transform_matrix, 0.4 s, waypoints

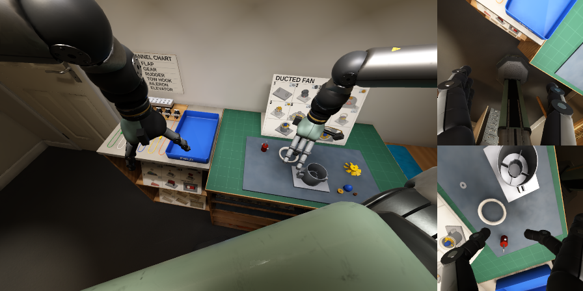R 386 -421 990, -2 3 -100, -69 73 4, 57, tips 0 -44 143, 23 103 129, 0 30 132, -23 98 133. L 405 67 1121, 0 0 -100, 0 -100 0, 126, tips 0 76 145, 23 -74 147, 0 -74 147, -23 -74 147. Base. Camera 126 -23 1469, 59 -17 -79, -28 -96 0
right matrix: -0.726 -0.687 -0.019 0.386 -0.687 0.726 0.033 -0.421 -0.009 0.038 -0.999 0.990; gripper: 0.057; thumb: 0.000 -0.044 0.143; index: 0.023 0.103 0.129; middle: 0.000 0.030 0.132; ring: -0.023 0.098 0.133
left matrix: 1.000 0.001 -0.002 0.405 0.001 -1.000 0.003 0.067 -0.002 -0.003 -1.000 1.121; gripper: 0.126; thumb: 0.000 0.076 0.145; index: 0.023 -0.074 0.147; middle: 0.000 -0.074 0.147; ring: -0.023 -0.074 0.147
base: 0.000 0.000 0.000

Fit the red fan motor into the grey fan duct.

right matrix: -0.830 -0.558 -0.020 0.437 -0.558 0.828 0.053 -0.390 -0.013 0.055 -0.998 0.979; gripper: 0.031; thumb: 0.000 -0.028 0.129; middle: 0.000 0.019 0.131; ring: -0.023 0.102 0.129
left matrix: 1.000 0.001 -0.003 0.405 0.001 -1.000 0.003 0.068 -0.003 -0.003 -1.000 1.121
base: 0.000 0.000 0.001
